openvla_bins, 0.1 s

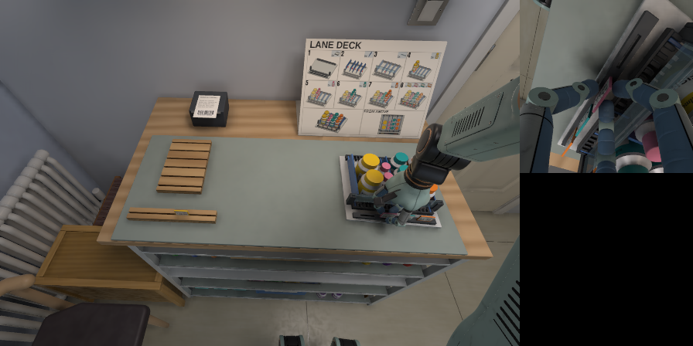R 338 105 671, -2 61 79, 9 -79 61, 17, tips 0 -18 146, 14 8 146, -13 8 146. Base. Head 3 54. Camera 1512, 0 -59 -81

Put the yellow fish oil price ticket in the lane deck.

128 128 128 128 128 128 34 128 128 128 127 127 128 128 128 128 128 128 128 128 128
